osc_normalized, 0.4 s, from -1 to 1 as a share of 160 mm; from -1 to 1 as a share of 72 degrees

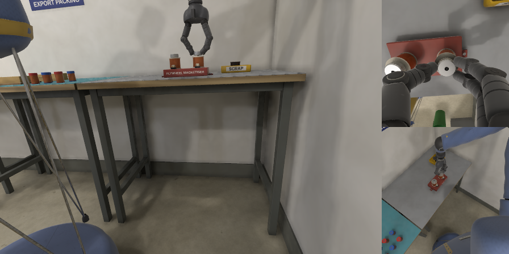R 753 -186 912, 1 0 -100, 36 -93 0, 29, tips 0 -26 177, 15 25 178, -15 26 178. Base. Camera 12 -720 845, 74 60 -31, 61 -79 -5

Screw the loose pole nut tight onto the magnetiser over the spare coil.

[0.015, 0.001, -0.003, 0.002, 0.001, -0.589, 0.83, 0.000, 0.026, -0.009, 0.000, -0.016, -0.005, 0.000, -0.021, -0.003, 0.000, 0.000, 0.000]
